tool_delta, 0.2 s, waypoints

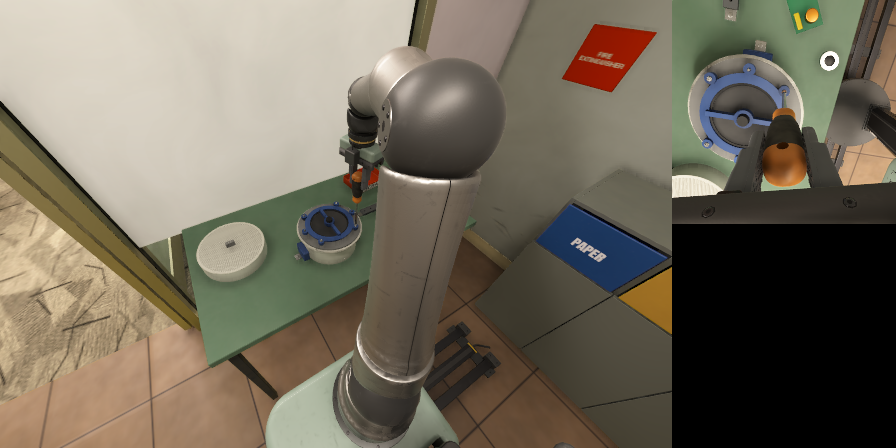R 64 421 555, 0 100 0, 71 0 -71, 31. Base. Camera 723, 0 73 68, 100 0 0

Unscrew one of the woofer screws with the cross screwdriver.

R500500500500500559490
